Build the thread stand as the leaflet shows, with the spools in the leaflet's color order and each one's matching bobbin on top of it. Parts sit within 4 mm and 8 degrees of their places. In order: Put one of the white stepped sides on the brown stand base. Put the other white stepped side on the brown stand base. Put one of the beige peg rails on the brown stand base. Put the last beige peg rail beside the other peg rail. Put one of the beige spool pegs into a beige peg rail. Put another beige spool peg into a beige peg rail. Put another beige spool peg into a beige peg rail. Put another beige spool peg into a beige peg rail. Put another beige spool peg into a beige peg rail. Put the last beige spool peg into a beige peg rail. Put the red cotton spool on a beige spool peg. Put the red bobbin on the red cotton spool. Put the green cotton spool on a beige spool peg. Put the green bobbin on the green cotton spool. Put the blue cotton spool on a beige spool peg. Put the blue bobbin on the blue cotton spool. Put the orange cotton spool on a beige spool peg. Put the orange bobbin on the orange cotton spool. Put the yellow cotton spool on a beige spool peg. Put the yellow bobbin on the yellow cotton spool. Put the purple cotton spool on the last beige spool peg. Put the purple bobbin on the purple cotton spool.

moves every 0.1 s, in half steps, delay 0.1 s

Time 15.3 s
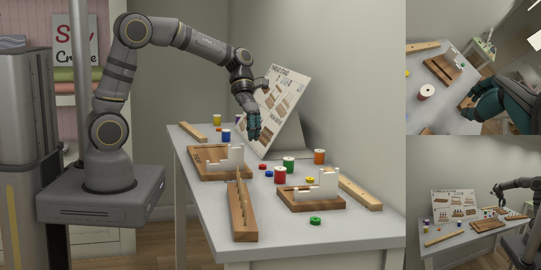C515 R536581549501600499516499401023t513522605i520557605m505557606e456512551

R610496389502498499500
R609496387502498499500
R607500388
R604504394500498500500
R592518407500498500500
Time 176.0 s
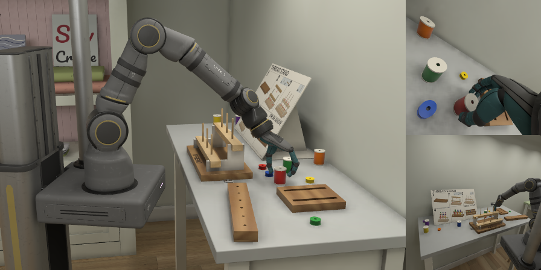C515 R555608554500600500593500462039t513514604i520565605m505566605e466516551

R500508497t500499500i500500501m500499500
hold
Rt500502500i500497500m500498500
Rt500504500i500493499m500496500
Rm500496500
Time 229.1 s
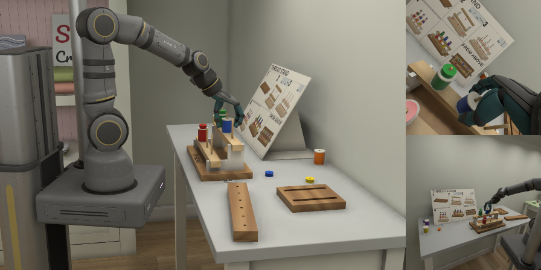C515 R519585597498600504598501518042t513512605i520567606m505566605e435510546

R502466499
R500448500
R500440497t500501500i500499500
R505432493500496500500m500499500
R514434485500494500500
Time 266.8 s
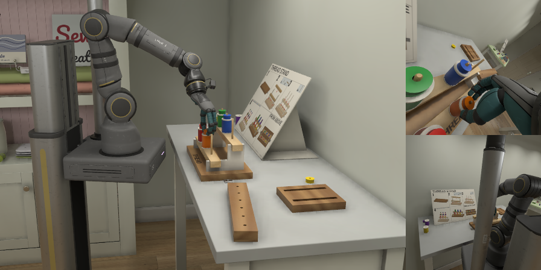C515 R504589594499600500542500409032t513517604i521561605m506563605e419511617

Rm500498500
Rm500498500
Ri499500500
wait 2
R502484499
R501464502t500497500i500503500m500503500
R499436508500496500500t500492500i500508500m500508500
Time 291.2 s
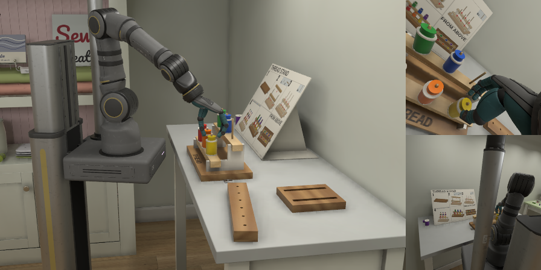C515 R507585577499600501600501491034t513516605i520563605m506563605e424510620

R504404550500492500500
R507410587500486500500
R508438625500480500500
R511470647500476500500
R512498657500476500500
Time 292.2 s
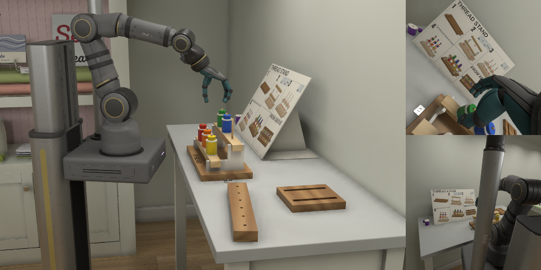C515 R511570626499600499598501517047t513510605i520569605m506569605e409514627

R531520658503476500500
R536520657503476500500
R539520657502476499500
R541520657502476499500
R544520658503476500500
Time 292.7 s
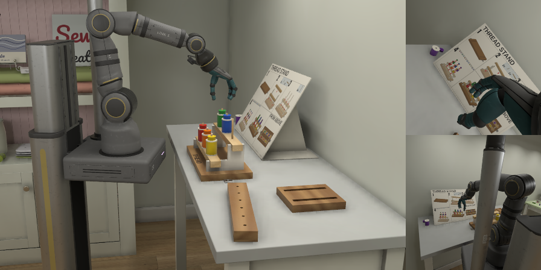C515 R518574659499600498594501534047t513510605i520570605m506569605e419511627

R548518657504476499500
R552518654504478499500
R554518654504478499500
R554522654502478499500
R556530650502478499500
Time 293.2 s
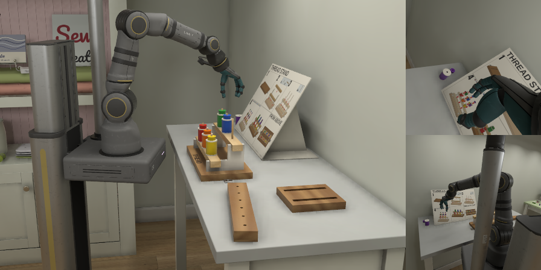C515 R526578688499600499588501547047t513510605i520570605m506569605e444511628

R554550641502480499500
R549572627502482499500
R537590598502486499500
R525594566502490499500
R515582535
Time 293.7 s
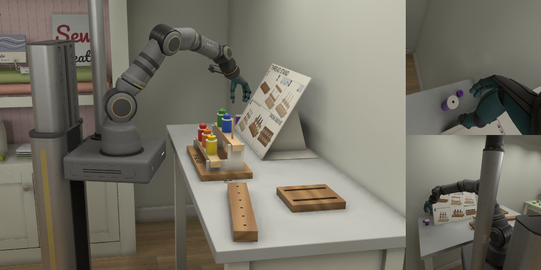C515 R537590718499600499580501560047t513510605i520570605m506569605e469524640

R507562515502496499500
R501538504
R502518499
R500506497502500499500
hold
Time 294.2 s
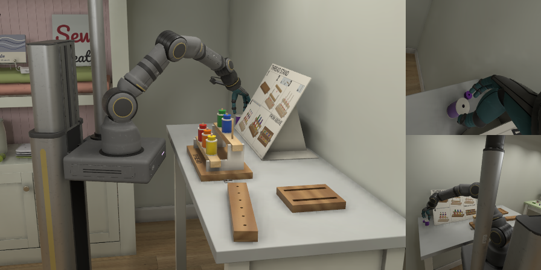C515 R538600721500600499579501561047t513510605i520570605m506569605e473529644

hold
hold
R499512498t500502500i500499500m500499500
R497524497t500506500i499498500m500498500
R497536497t500503500i500498500
R499540498t500502500i500499500
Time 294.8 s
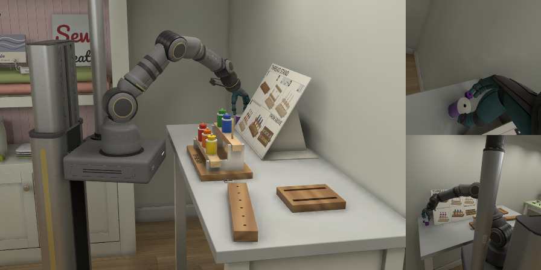C515 R538601721500600500579500561046t513510605i520569605m506569605e474529645

R500536497t500506499i500497499m500497499
R500528497t500501500i500499500m500499500
Rt500504500i500497500m500497500
Rt500497500i500499500m500499500
Rt500498500i500499500
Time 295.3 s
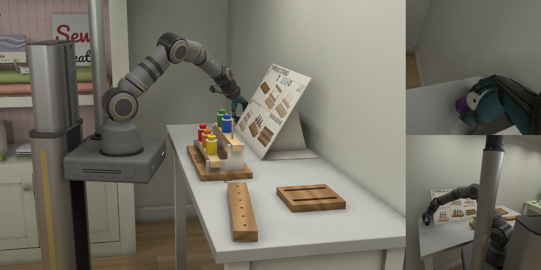C515 R538609721500600500579500561038t513516604i520566605m506566605e474531646

Rt500502500i500498500m500498500
Rt500504500i500496500m500495500
Ri500495500
Rt500504500i500495500m500495500
Rt500504500i500496500m500495500
Rt500499500i500501500m500498500
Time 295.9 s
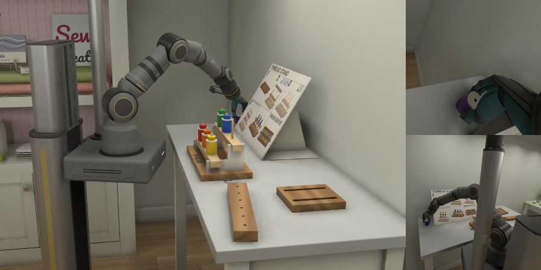C515 R538609721500600500579500561030t513518605i520560605m506560605e474531646

Rt500503499i500499499
Rt500507498i499497499m500498499
Rt500507499i500498500m500499499
Ri500498500m500498499
Ri500497500
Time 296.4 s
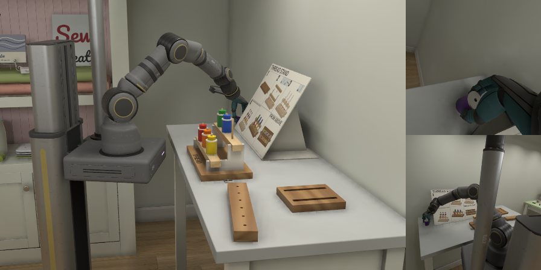C515 R538609721500600500579500561028t513519604i520560605m506560605e474531646

Rm500497499
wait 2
Ri499496499
Rt500506499
Rm499497499
hold
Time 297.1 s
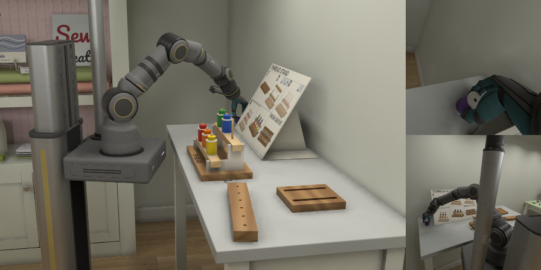C515 R538609721500600500579500561028t513519604i520560605m506559605e474531646

hold
R499476496
R499448496
R498408491
R497380487500502500500
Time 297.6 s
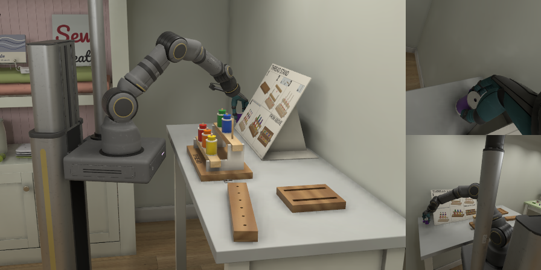C515 R538606721500600500579500561028t513519604i520560605m505559605e474530646

R493358474500504500500
R490350461500506500500
R486352441501508502500
R480360422501510502500
R473376399500514503500
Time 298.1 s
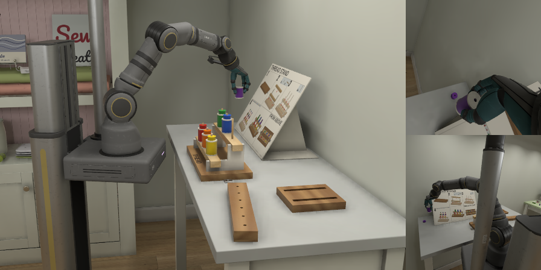C515 R536576714501600500581499558028t513519604i520560605m505559605e466521638

R467396380498518501500
R462424361498520501500
R461448348498522501500
R460472341498522501500
R460488338498524501500
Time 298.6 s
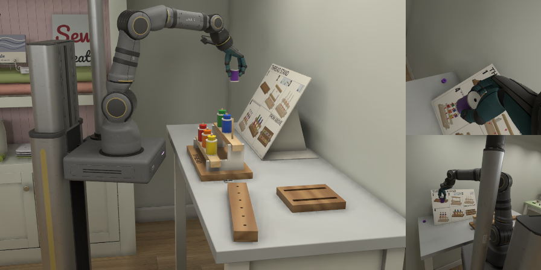C515 R529557688501600500588499547028t513519604i520560605m505559605e445511628

R465498337498524501500
R469500333498524501500
R476502332501526502500
R479502333501526502500
R486504332498526501500e461508507
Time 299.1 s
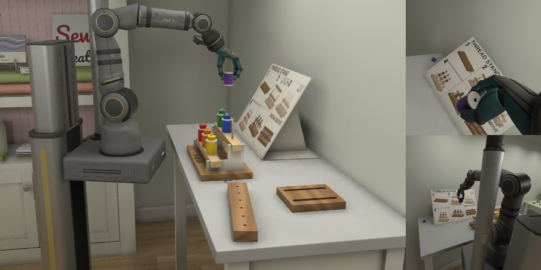C515 R522557654501600500595499532028t513519604i520560605m505559605e422510628

R489504332498526501500e478504506
R495506330498526501500e495500504
R499506331498526501500
R503504330498528501500
R506504333498528501500
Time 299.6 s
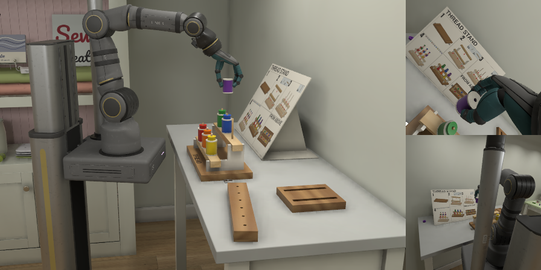C515 R520557623500600500599500516028t513519604i520560605m505559605e418511629

R508506332498528501500
R509512339500526500500
R509526357500522500500
R507540386497518500500
R504546425497512500500
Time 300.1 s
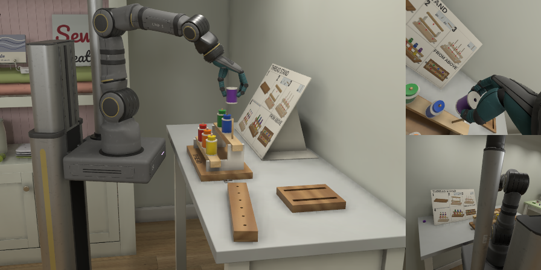C515 R522560587500600501600500496028t513519604i520560605m505559605e427509624

R503542461
R503528485
hold
R502504499
hold
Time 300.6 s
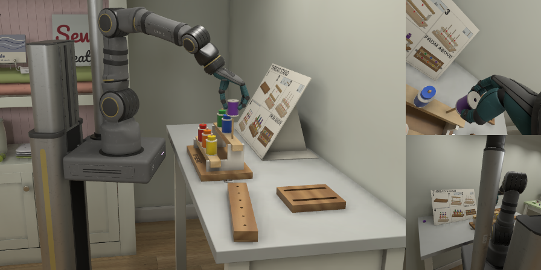C515 R522567579500600500600500492028t513519604i520560605m505559605e432509622

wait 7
R503502500
hold
hold
hold
hold
R500502500504500499500
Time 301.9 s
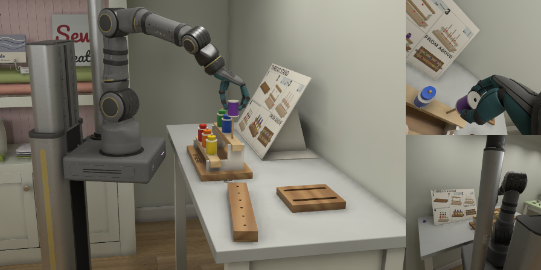C515 R523567580500600500600500492028t513519604i520560605m505559605e432509622

R500506500507500499500
R500508500508500501500
R500510500
R502510499
R502510499
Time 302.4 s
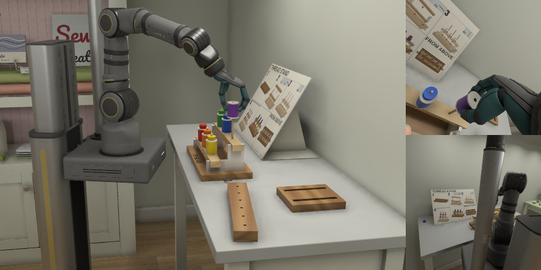C515 R522568580500600504600500492028t513519604i520560605m505559605e432509621

R502510499
R500510500m501498500
R500512500
R500516500
R502524499
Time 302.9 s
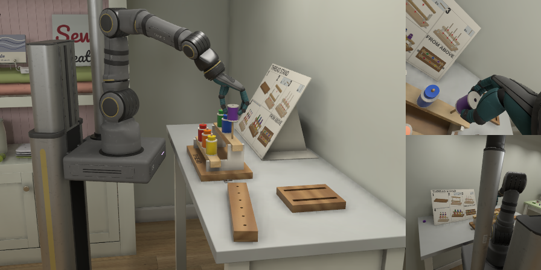C515 R522571580500600504600500492028t513519604i520560605m506559605e433509621

R502534499
R500542497
R499546498
R499546498
R500542500
